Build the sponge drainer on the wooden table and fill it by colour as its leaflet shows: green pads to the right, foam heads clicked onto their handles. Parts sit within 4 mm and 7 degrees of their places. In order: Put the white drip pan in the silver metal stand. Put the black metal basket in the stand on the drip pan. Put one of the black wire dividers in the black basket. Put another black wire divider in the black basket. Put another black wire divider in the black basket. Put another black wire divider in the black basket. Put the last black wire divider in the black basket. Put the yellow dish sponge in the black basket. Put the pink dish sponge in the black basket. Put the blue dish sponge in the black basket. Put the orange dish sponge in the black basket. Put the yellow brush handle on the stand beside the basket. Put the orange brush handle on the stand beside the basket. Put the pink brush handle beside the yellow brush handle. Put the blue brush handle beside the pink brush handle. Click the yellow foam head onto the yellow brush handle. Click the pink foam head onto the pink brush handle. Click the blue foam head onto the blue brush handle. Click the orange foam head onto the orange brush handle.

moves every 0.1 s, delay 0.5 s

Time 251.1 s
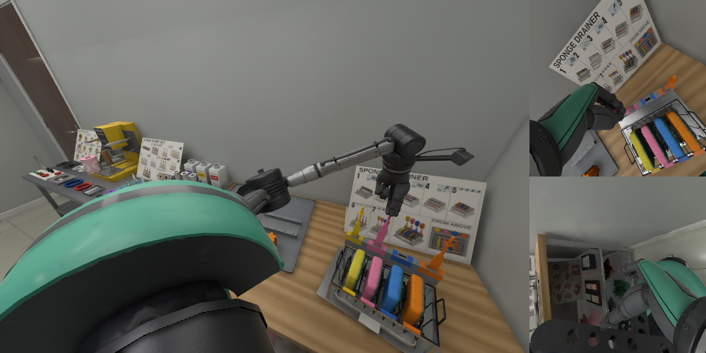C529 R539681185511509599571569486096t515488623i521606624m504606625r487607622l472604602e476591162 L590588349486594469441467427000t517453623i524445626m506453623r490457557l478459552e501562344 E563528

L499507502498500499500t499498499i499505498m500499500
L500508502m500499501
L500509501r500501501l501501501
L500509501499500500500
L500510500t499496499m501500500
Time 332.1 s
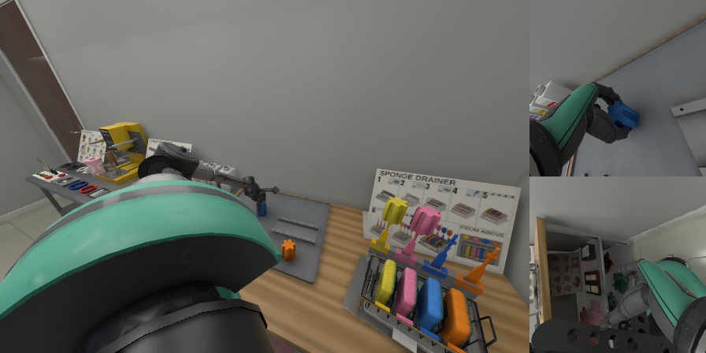C529 R539680185511509599571569486096t515488623i521606624m504606625r487607622l472604602e475591162 L492641426501600506483506402041t515483625i525427626m506426626r490460566l478461560e445545344 E563528

L500484500t501480495i499513497m500511497r500500497l501500498
L500470500m500511497l500500498
L502457499r500500497l500500498
L505444497t501481495m499510497l500500498e476493487
L512440491499500500500t501477494i499511498m499510497r500499497l500499498e479496487
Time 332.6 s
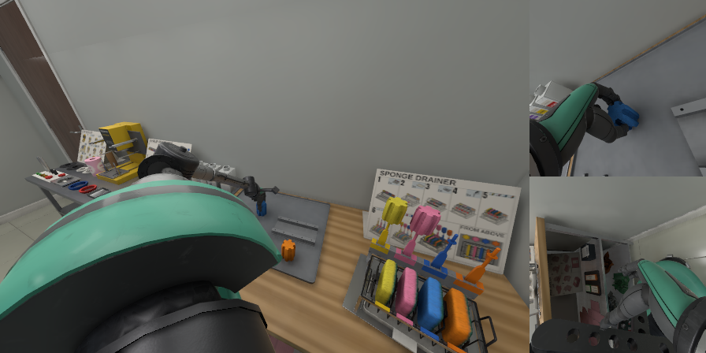C529 R539680185511509599571569486096t515488623i521606624m504606625r487607622l472604602e475591162 L492640426501600505483506402035t516478624i524427625m506427625r490460563l479461556e445545343 E563528

L525444481t501475492i499512497m499511496l500499498
L538453472t502474492i498513497m499512496r500499498
L547462467r499499498l500499499
L552469464500499500500t502473491i498516496m500515495l500499499
L554472462t502473491m500515495r500499499l500499499
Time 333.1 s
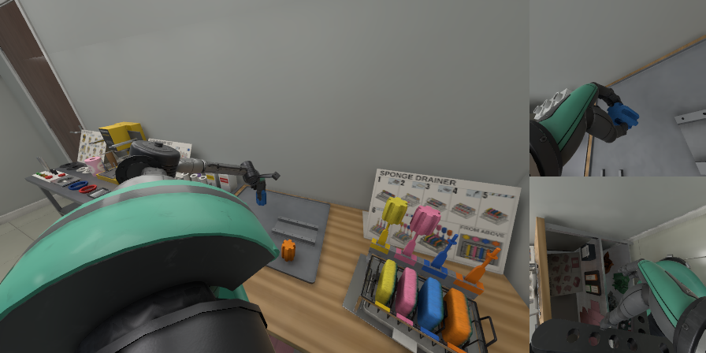C529 R539681185511509599571569486096t515488623i521606624m504606625r487607622l472604602e476591162 L494618425502600506483506402030t515476623i524431625m506431624r490460559l479460553e435541338 E563528

L554473461
L554474462
L554474462t502472490i499513496r499499499
L554474462
L553473462
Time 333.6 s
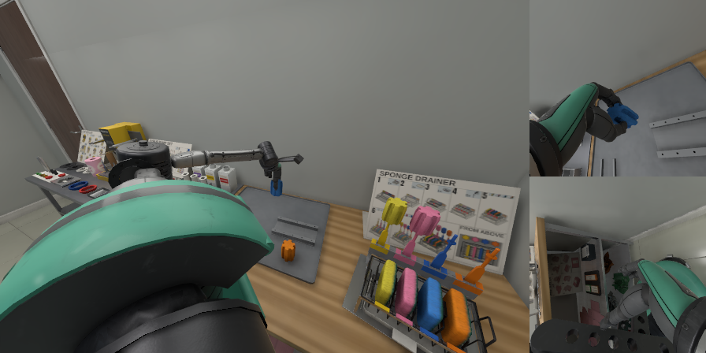C529 R539681185511509599571569486096t515488623i521606624m504606625r487607622l472604602e476591162 L516599409502600506484506401025t515474623i523434625m506433624r490458556l478459551e437541339 E563528

L553474462
L553473462e550495513
L553473462499499500500e554490510
L553472462
L552474462
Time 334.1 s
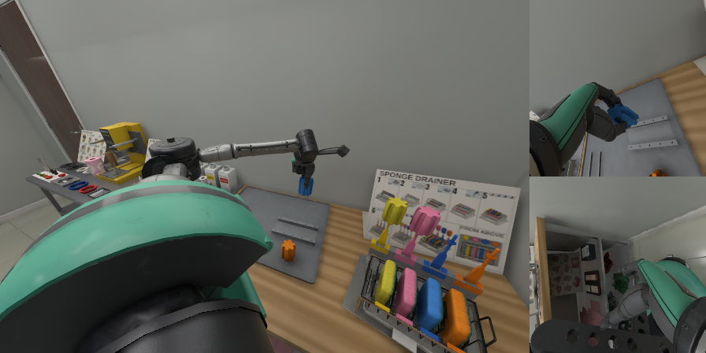C529 R539681185511509599571569486096t515488623i521606624m504606625r487607622l472604602e476591162 L542585390502600506484506401024t515473623i523435625m506434624r490457556l478458551e452541347 E563528

L553473462
L553474462
L552473461t501473490
L552473462
L552473462e557483473
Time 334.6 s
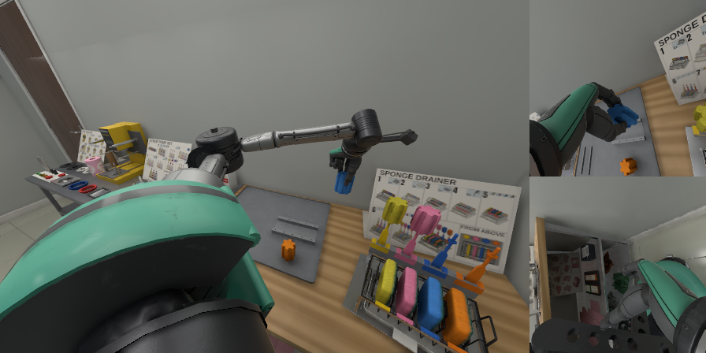C529 R539680185511509599571569486096t515488623i521606624m504606625r487607622l472604602e475590162 L569571370501600505485506401023t515473623i523435625m506434624r489457556l478458551e479537351 E563528

L552474462e557481467
L552474462e554481461
L553476461e553482453
L549486464
L537514473501499499500
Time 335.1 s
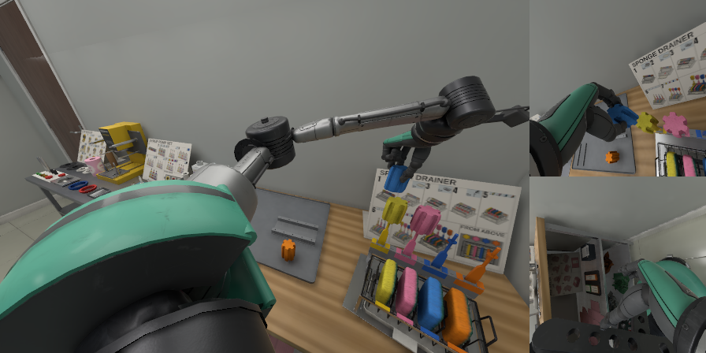C529 R539680185511509599571569486096t515488623i521606624m504606625r487607622l472604602e475590162 L595558351501600505485505401023t515473623i523435625m506434624r489457556l478458551e509531342 E563528

L522543485
L510560495
L502558500
L499546501
L499530500e498511505
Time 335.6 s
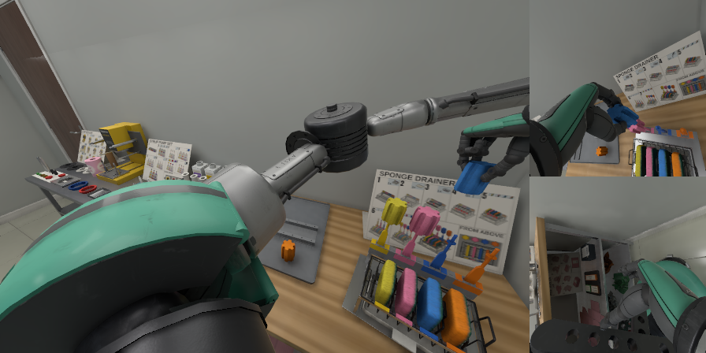C529 R539681185511509599571569486096t515488623i521606624m504606625r487607622l472604602e475591163 L619551333501600505486505401023t515473623i523435625m506434624r489457556l478458551e533525322 E563528

L500514499
hold
Lt501474491i499512496
Lt500481495i500509498m499509497r500499500
hold
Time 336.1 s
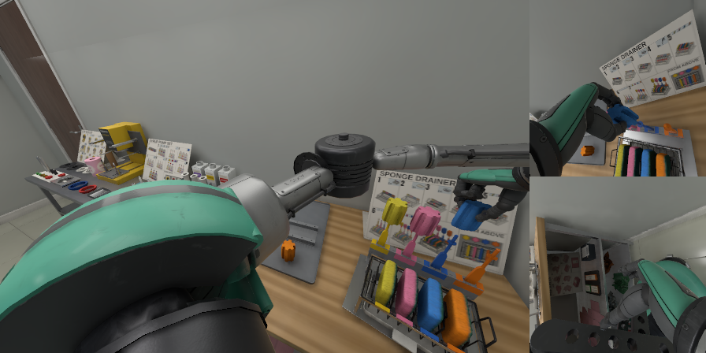C529 R539681185511509599571569486096t515488623i521606624m504606625r487607622l472604602e476591162 L622576331501600506486506401024t515473623i523435625m506434624r489457556l478458551e534537323 E563528

Lt502478494
L500501500
L500506502
L500511503t504476493
L500512502
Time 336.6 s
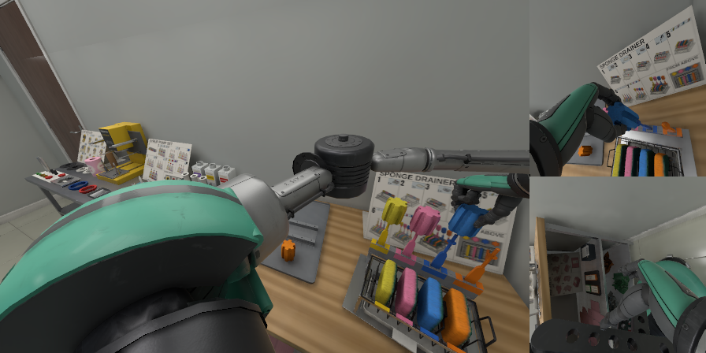C529 R539681185511509599571569486096t515488623i521606624m504606625r487607622l472604602e475591162 L622577331502600506486506401030t512477624i525432625m506431625r490457556l478458551e534537323 E563528

L500511501
L500512500
L500513500t505474493
L500513499t505472493
L500514500500500501500t505469491i497514496m500514495
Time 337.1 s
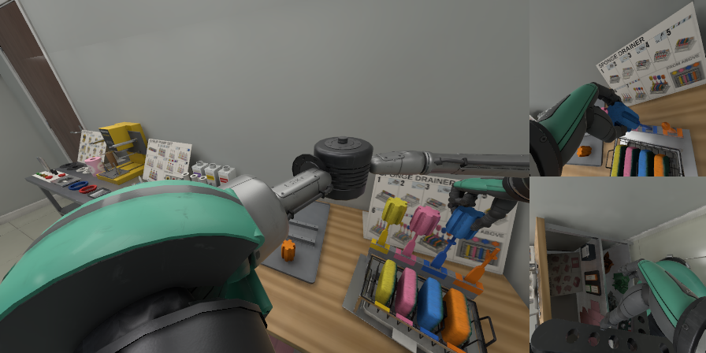C529 R539681185511509599571569486096t515488623i521606624m504606625r487607622l472604602e475591162 L622580332501600506486506401033t512479624i525431626m506430626r490457556l478458551e534538323 E563528

L500515500t505466489i497517495m500515494
L500516501t505464489i497518495m500517494
L501513501t505465489
hold
L500509500
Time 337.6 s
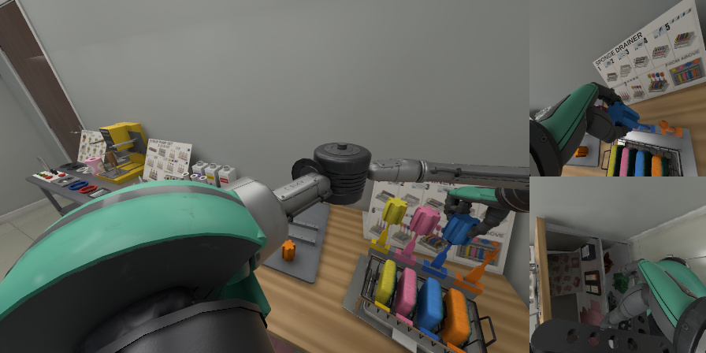C529 R539681185511509599571569486096t515488623i521606624m504606625r487607622l472604602e476591163 L622585332502600506486506401036t514480624i525429626m506429626r490457556l478458551e534541324 E563528

hold
hold
L500506501
L500502501
L501499501
L501495500
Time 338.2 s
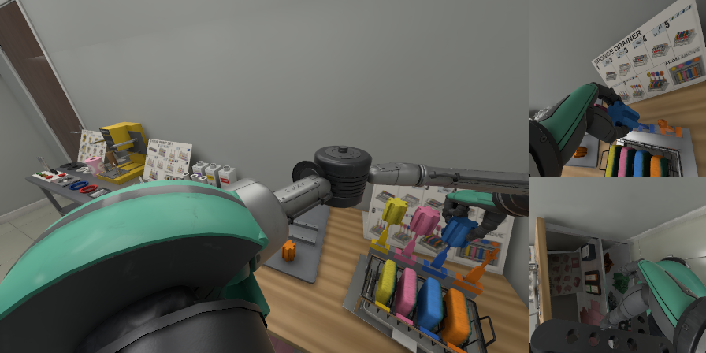C529 R539681185511509599571569486096t515488623i521606624m504606625r487607622l472604602e476591163 L623587332502600506486506401038t514482625i526428626m506429626r490457556l478458551e534542324 E563528

L500494499m500517494
Lt503472493i497515496m500512496
L499498500
hold
Lt503471493
hold
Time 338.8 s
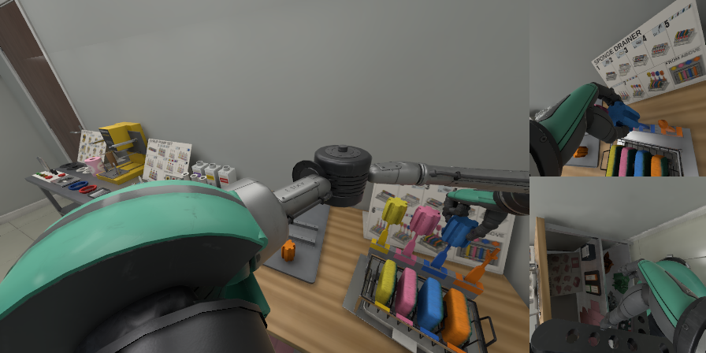C529 R539681185511509599571569486096t515488623i521606624m504606625r487607622l472604602e475591162 L622586332501600506486506401038t515482625i526428626m506429626r490457556l478458551e534541323 E563528

L500501500
L500504499
L499506499
hold
L500502500
L500501500t503470492i497516496m500513496
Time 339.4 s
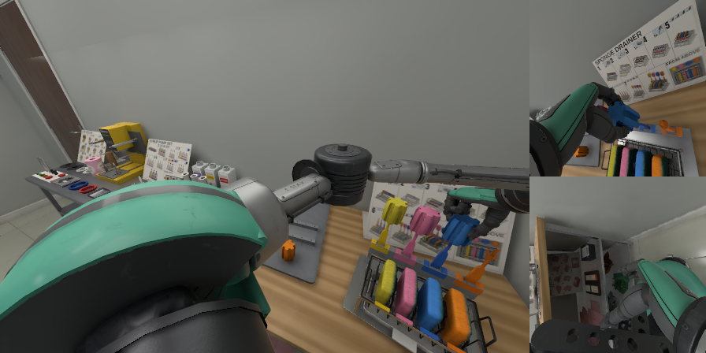C529 R539681185511509599571569486096t515488623i521606624m504606625r487607622l472604602e475591162 L622585332501600506486506401039t515483625i525428626m506429626r490457556l478458551e534541323 E563528

hold
Lt503470493
Lt501486498i499507499m500506499
Lt500501500i501500500m500499500
Lt500501500i500499500
Lt500501500i500498500m500498500
Lt500501500i499498500m500498500
Lt500503500i500496500m500496500
